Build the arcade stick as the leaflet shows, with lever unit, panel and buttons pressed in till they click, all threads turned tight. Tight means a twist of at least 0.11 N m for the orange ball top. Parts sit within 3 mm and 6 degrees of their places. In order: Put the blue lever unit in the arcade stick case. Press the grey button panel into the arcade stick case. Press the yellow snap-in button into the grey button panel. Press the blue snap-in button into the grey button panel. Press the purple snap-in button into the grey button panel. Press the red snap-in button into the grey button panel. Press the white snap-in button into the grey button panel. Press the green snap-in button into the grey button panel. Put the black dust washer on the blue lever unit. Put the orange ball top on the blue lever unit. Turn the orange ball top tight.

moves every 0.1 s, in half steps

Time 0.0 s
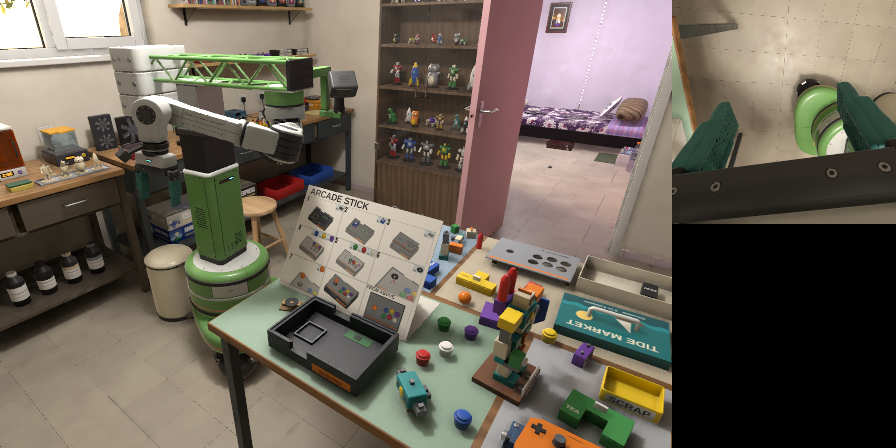C526 R382607509492600496408494538094e464576538

hold
R500496500
R500488500e500488500
R500474500e500474500
R500462500e500462500
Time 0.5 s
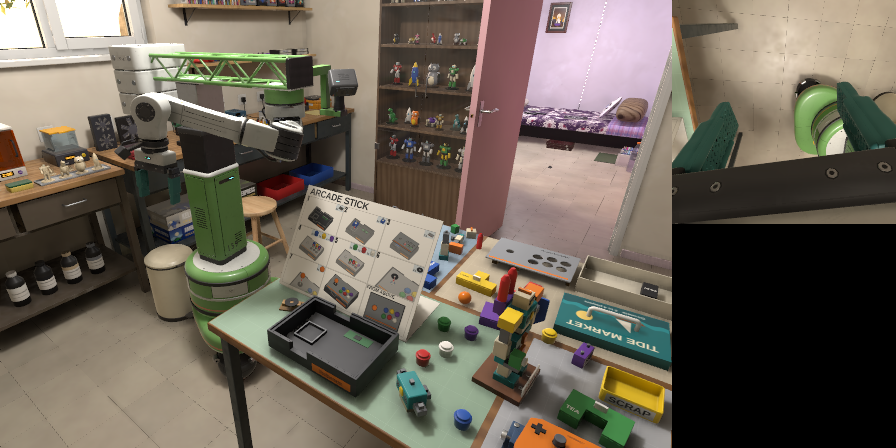C526 R382604509492600496408494538094e464573538

R500454500e500456500
R500444500e498450500
R500444502e498448500
R500452500e500452500
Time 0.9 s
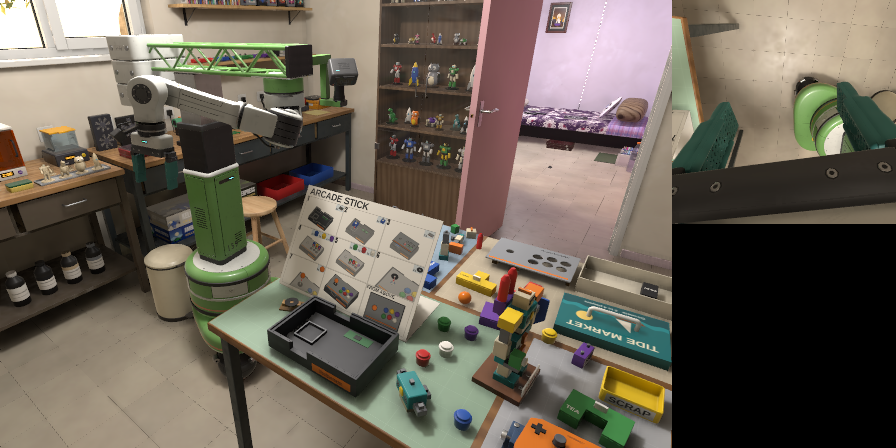C526 R382593509492600496408494538094e464563538

R500454500e500454500
R500454500e500454500
R500454500e500454500
R500456500e500456500
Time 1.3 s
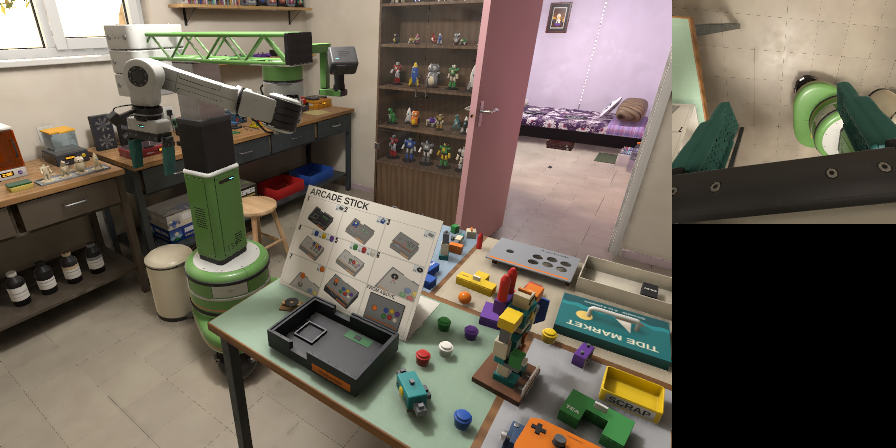C526 R382584509492600496408494538094e464554538

R500456500e500456500
R500456500e500458500
R500458500e500458500
R500460500e500460500
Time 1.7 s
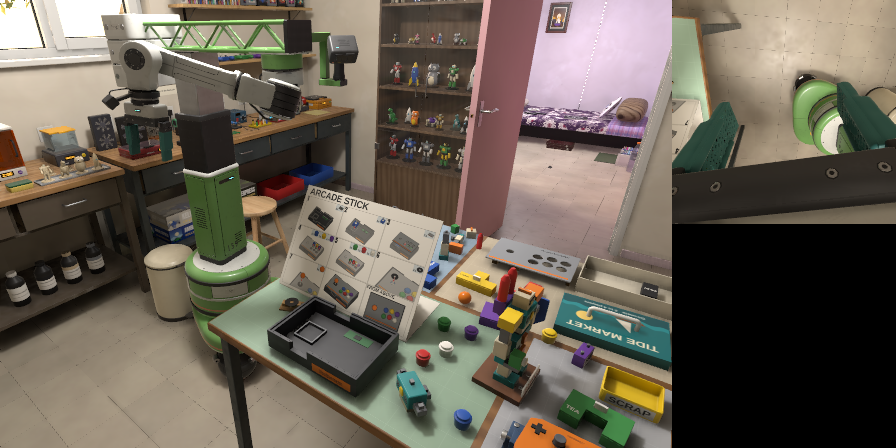C526 R382575509492600496408494538094e464545538

R500460502e500460500
R500460502e500460500
R500460500e500462500
R500464500e500464500
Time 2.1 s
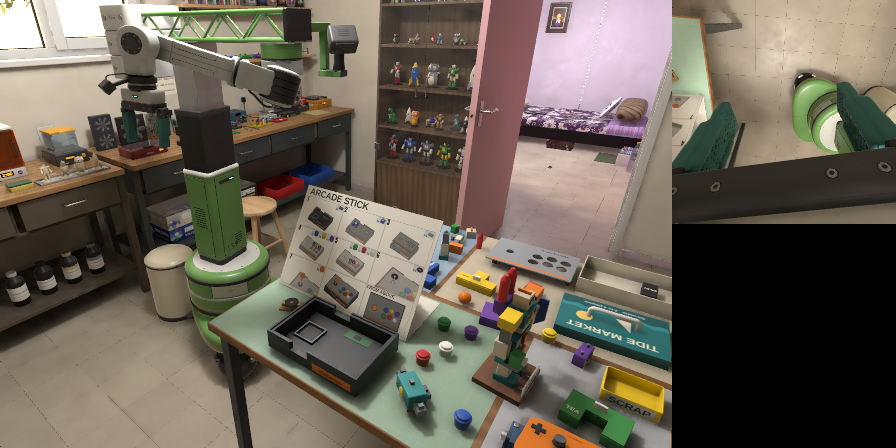C526 R382567509492600496408494538094e464536538

R500474500e502470500
R500486500e502480498
hold
hold
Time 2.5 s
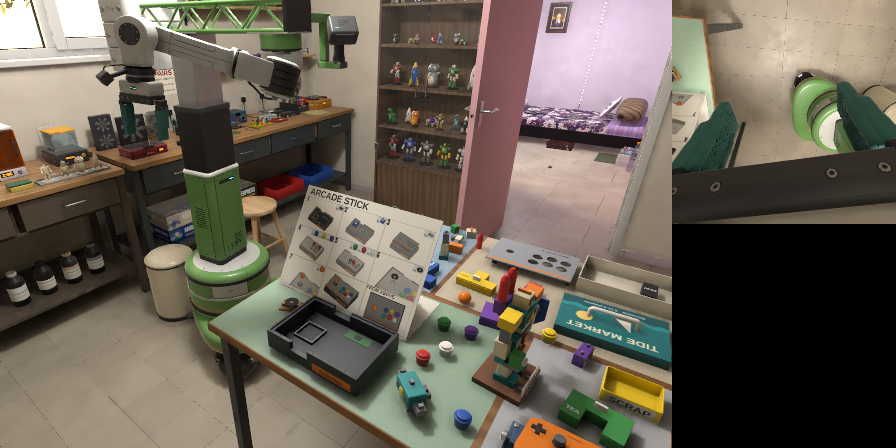C526 R382563509492600496408494538094e464532538

hold
hold
hold
R491498491498496506472e502490502
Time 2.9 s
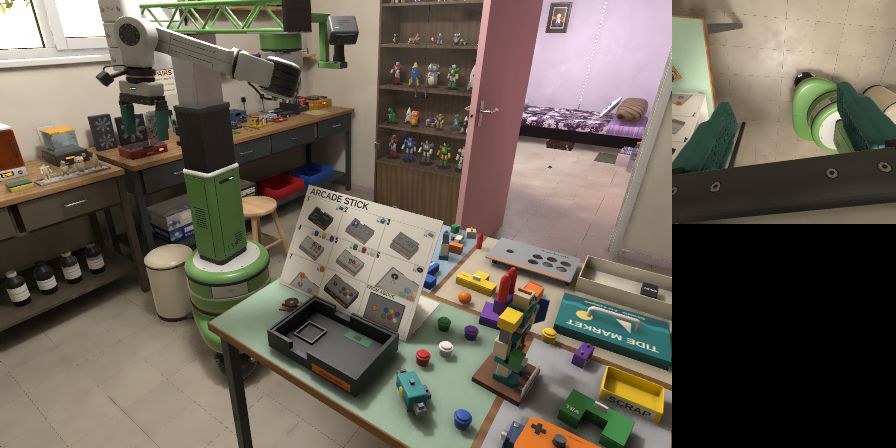C526 R382563509492600496408494538094e464532538

R483500481497490512500e512482505
R480500477495488516500e512490503
R478498477495488516500
R478500477495488516500
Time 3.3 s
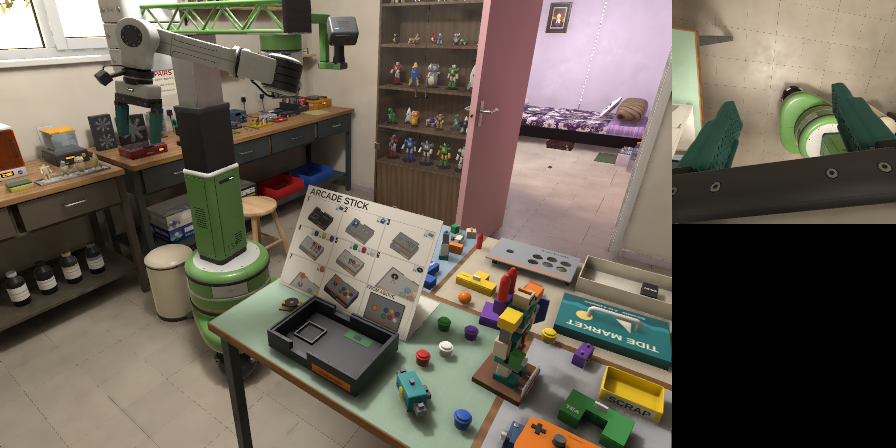C526 R378564505482598493406485532081e466530538

R478500475495486514500
R480502475495486514500
R480500475493486515500
R480500475493486517500
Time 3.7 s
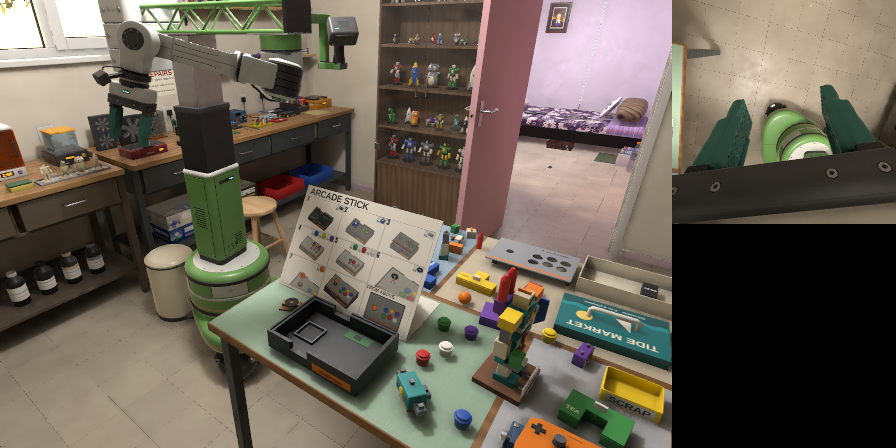C526 R374564499473595487405477523066e466533538

R480500475493488517500
R480500475493486515500
R478498473493486517500
R470494466492482525500
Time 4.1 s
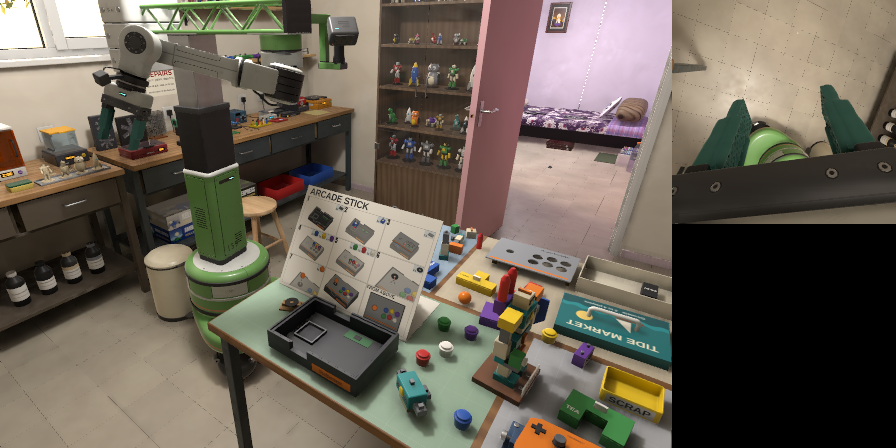C526 R370564494464591480407467515066e467536538

R463488453490478535500
R447476436488470551500
R436464420485466567500
R435448426485472577500e488612505
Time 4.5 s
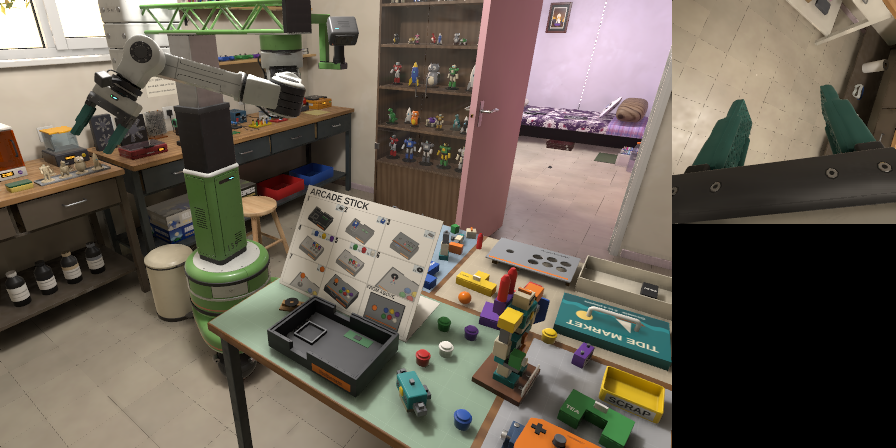C526 R359559481441572463422437501066e467546537

R440436444486480581500
R446428470490492585500
R454424495492504585500
R466432522494516581500
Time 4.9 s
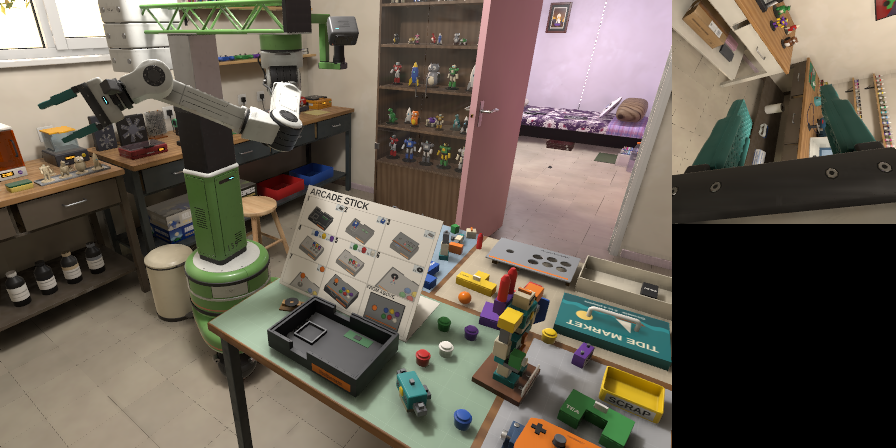C526 R348545474415527455469405502066e463569540

R473442546495526573500
R484454561500530558500
R493464567505534544500e530508506
R497474570507536536500e532496502
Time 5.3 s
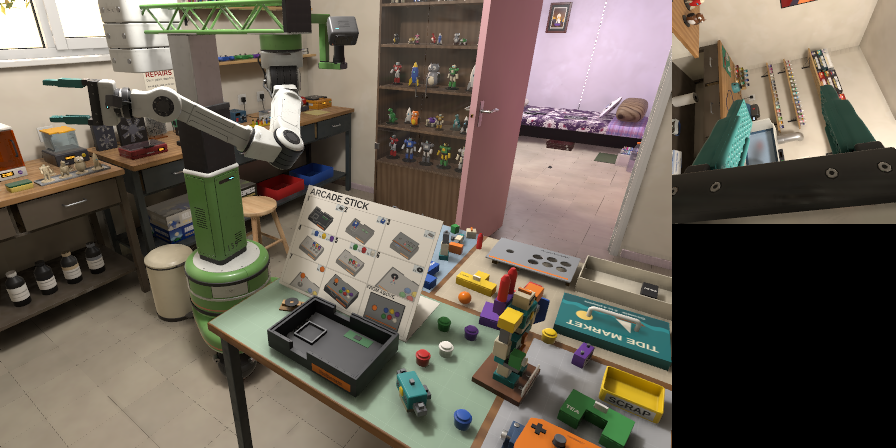C526 R344536485404488474512401502066e464580544

R501482570508534530500e515516509
R503488576508536524500e485550521
R507490576508538522500e466566528
R514496587508544524500e460570535
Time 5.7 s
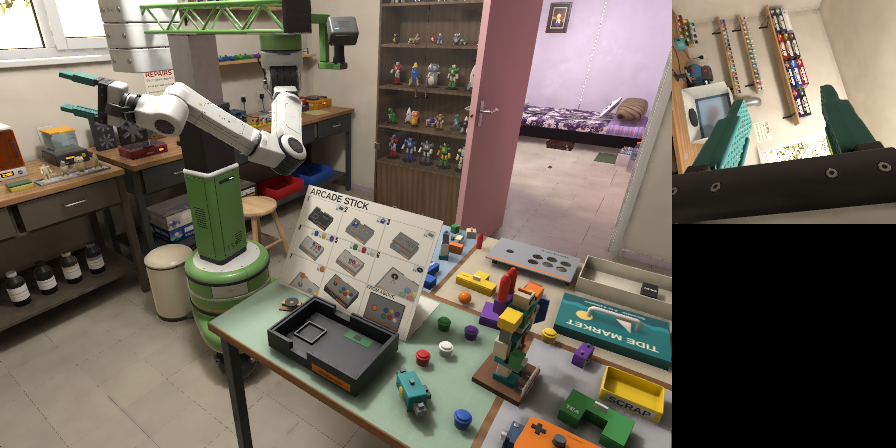C526 R345533500405470496530405491066e463588548

R526502606510554525500e463568539
R539504620512562523500e469562540
R549508621512566521500
R558512616513568519500
